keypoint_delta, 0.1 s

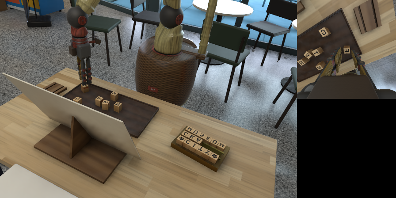R -255 589 943, 0 100 0, -63 0 78, 37. Base. Camera 668, 4 59 81, 100 -7 0

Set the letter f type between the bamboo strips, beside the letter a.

R500512501501501501501501501
